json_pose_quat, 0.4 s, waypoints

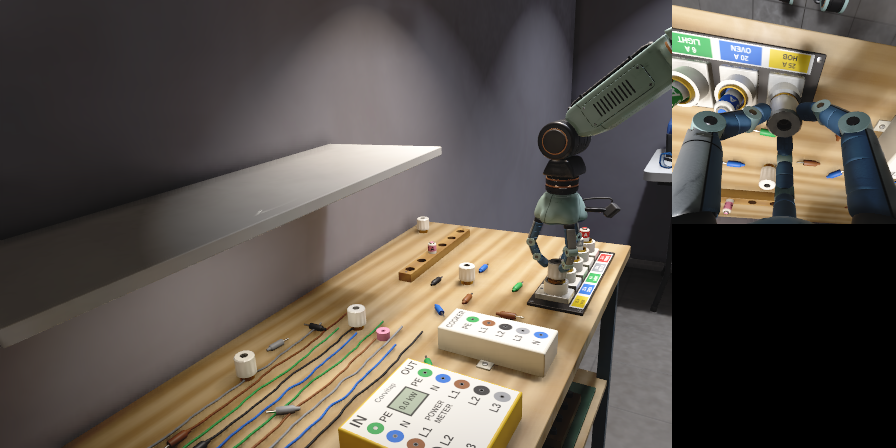R 341 -69 88, 1 0 -100, 36 93 0, 30, tips 0 -23 145, 20 11 146, -19 12 146. Base. Camera 96 958 514, 59 -75 -30, -80 -59 -9
{"arm": {"position": [0.341, -0.069, 0.088], "rotation": [0.003, 0.180, 0.984, 0.001], "gripper": 0.030, "thumb": [0.000, -0.023, 0.145], "index": [0.020, 0.011, 0.146], "middle": [-0.019, 0.012, 0.146]}, "base": [0.000, 0.000, 0.000]}

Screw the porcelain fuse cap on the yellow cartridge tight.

{"arm": {"rotation": [0.000, 0.592, 0.806, 0.004], "gripper": 0.015, "thumb": [0.000, -0.006, 0.137], "index": [-0.003, -0.001, 0.132], "middle": [0.002, -0.002, 0.132]}}
